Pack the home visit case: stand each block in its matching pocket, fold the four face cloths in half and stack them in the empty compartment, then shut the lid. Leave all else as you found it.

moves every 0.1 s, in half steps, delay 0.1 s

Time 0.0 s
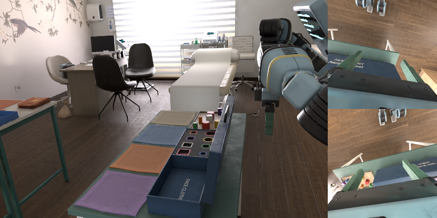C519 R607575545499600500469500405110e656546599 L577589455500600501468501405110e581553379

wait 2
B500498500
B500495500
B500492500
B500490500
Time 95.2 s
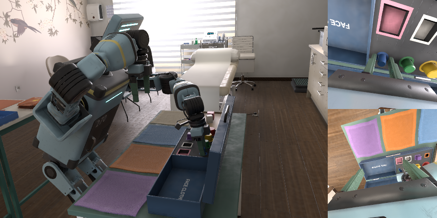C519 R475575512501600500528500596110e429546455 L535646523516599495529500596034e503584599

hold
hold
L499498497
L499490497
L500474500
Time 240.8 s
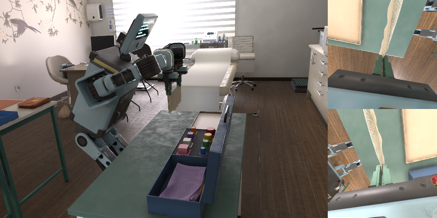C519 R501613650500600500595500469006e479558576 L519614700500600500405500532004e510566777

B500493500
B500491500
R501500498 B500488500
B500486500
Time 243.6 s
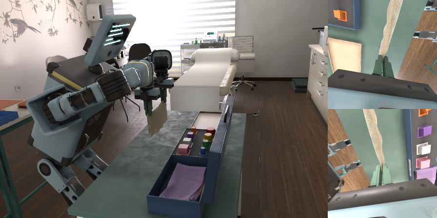C519 R475613564500600500595500468006e454558492 L493614614500600500405500532004e486566693

B500467499
B500468500
B500469500
B500471500
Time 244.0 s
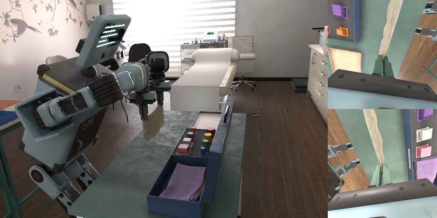C519 R470613548500600500595500468006e448558475 L489614598500600500405500533004e481566675

B500474499
B500475499
B500477500
B500480500
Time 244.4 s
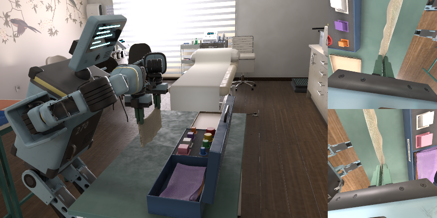C519 R467613538500600500595500468006e445558464 L485614587500600500406500533004e478566664

B500482500
B500485500
B500487500
B500490500
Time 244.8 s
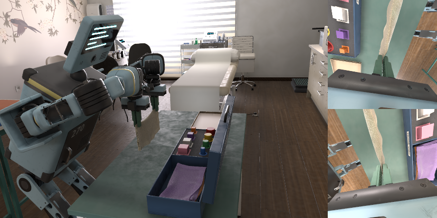C519 R465613531500600500595500468006e443558457 L483614581500600500406500533004e476566658

B500492500
B500495500
hold
hold
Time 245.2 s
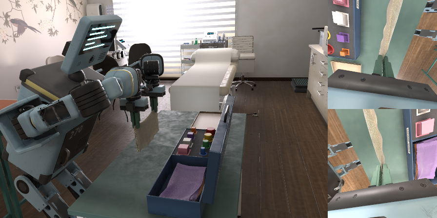C519 R464613528500600500595500468006e442558455 L483614578500600500406500533004e475566655

R501500496 L501500496
R500498487 L500500487
R500498477 L500498477
R501498466 L500496468501498498500
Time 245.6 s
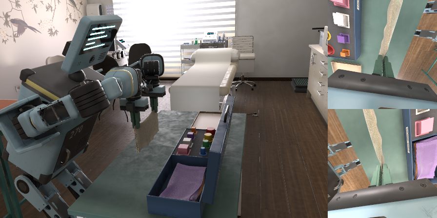C519 R465613527500600500595500468006e442558454 L483614577500600500406500533004e476565654

R503498455499498497500 L501496456499498497500
R505496444 L500496445
R503494437499500497500 L500494439499498497500
R505494432499500497500 L500494432499498496500e520478435
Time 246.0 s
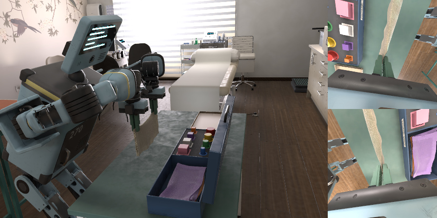C519 R465612516502600500595499469006e437559446 L483613566501600499405501532004e480563646

R505494430499498497500 L501494430e518478430
R503494429499498497500 L500494432499498497500e515482433
R505494432497498497500 L502494433499498497500
R507496432 L505494432499498496500
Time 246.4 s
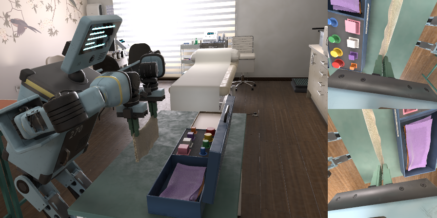C519 R466611499504600499595496470006e427561432 L483611549503600499405504531004e485558627

R507496431499500497500 L507496431498498495500
R510496429498500495500e457504464 L509496431498500495500
R514496431 L511496432498500495500
R515496433498500495500 L513496432498500495500
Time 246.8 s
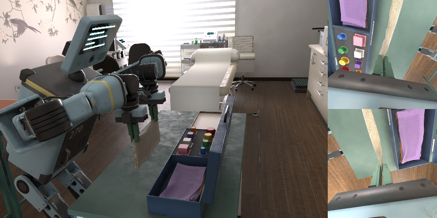C519 R469610483507600498595493470006e418563424 L485610533507600498405507530004e486557612

R517498434498500495500 L517498434498500495500e495492441
R519498434498500495500 L520498437498500495500
R523498440498500495500 L524496443498500493500
R530498449498500495500 L530498449498500493500
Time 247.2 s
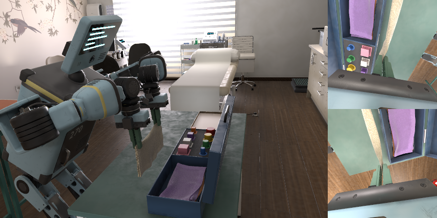C519 R473610469511599496595489470006e412566419 L489610519510599497405511530004e485556599

R536498457498500495500 L538500458498500493500
R542498464498500493500 L543498466496500492500
R548498470498500493500 L548498472496500492500
R551498475498500495500e516498510 L551498475498500495500
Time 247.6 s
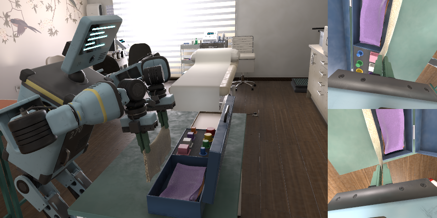C519 R482609461515599495594485471006e413568419 L498610511515599495406515530004e485558591

R550500479498500495500e519494513 L550500479498500495500
R546498482498500493500 L546500482498500493500
R538500488498500495500 L539498486498500493500
R529500489498500495500 L527498488498500495500
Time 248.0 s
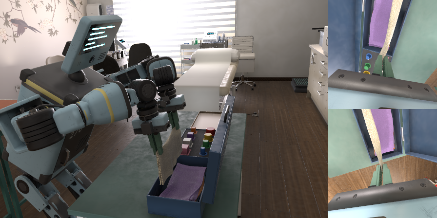C519 R492609457518598494594481471006e417567422 L509609507518598494406519530004e484560587

R520498492 L520498492
R510498495 L512500496
R505500498
hold
